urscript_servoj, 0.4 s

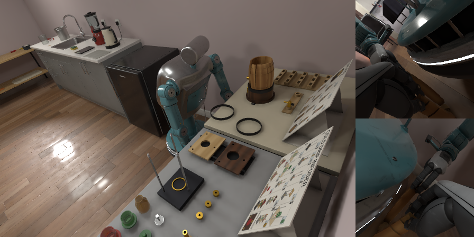R joints 37 9 -95 35 17 20 0, 288 -32 183, 8 16 -98, 16 97 17, 2, tips 15 37 123, 24 55 126, 6 55 125. L joints 47 9 -126 29 31 33 -4, 290 81 181, 10 -20 -98, 18 97 -18, 3, tips 15 -37 124, 24 -54 125, 6 -55 125. Torso joints 24. Base. Camera 1160 -919 1575, -65 47 -60, 69 69 -21
servoj([0.6523, 0.1642, -1.6576, 0.6128, 0.2913, 0.3543, -0.0060]) # right
rq_move(248) # right
set_thumb([0.015, 0.037, 0.123]) # right
set_index([0.024, 0.055, 0.126]) # right
set_middle([0.006, 0.055, 0.125]) # right
servoj([0.8265, 0.1591, -2.2077, 0.5134, 0.5412, 0.5821, -0.0722]) # left
rq_move(248) # left
set_thumb([0.015, -0.037, 0.124]) # left
set_index([0.024, -0.054, 0.125]) # left
set_middle([0.006, -0.055, 0.125]) # left
set_torso([0.024])
set_base([0.000, 0.000, 0.0000])

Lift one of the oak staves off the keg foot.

servoj([0.6535, 0.1478, -1.6573, 0.6014, 0.2914, 0.3489, -0.0051]) # right
rq_move(255) # right
set_thumb([0.024, 0.086, 0.088]) # right
set_index([0.017, 0.025, 0.108]) # right
set_middle([0.004, 0.030, 0.108]) # right
servoj([0.8026, 0.1663, -2.0936, 0.5199, 0.3971, 0.5551, -0.0288]) # left
rq_move(255) # left
set_thumb([0.023, -0.086, 0.091]) # left
set_index([0.017, -0.026, 0.107]) # left
set_middle([0.004, -0.029, 0.107]) # left
set_base([0.000, 0.000, 0.0001])
